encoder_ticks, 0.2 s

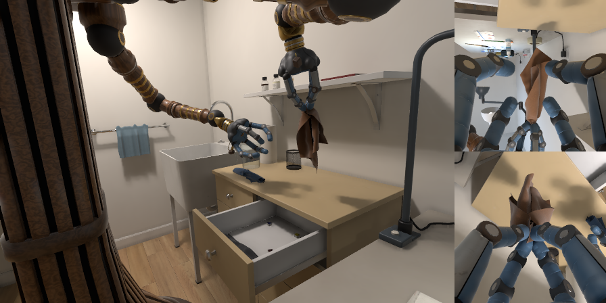R joints 56 73 -83 125 66 -99 -24, 628 -229 491, 25 0 -97, 6 100 1, 10, tips 0 -15 179, 12 0 179, -1 15 179, -9 2 179. L joints 59 62 -119 115 71 -15 -68, 576 -49 336, 27 -87 -42, 61 49 -62, 64, tips 0 41 179, 42 0 179, 0 -42 179, -42 0 179. Torso joints 463. Base. Camera 0 -781 494, 48 86 -18, 86 -50 -7
2691,2879,1109,3472,2799,916,1780,10,0,-15,179,12,0,179,-1,15,179,-9,2,179,2717,2757,693,3357,2854,1882,1279,64,0,41,179,42,0,179,0,-42,179,-42,0,179,463,0,0,2048

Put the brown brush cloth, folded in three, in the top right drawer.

2690,2876,1112,3470,2800,914,1865,0,0,-2,171,-6,0,168,0,-5,168,9,0,167,2758,2695,699,3368,2779,1853,1314,64,0,41,179,41,0,179,0,-42,179,-42,0,179,464,0,0,2048
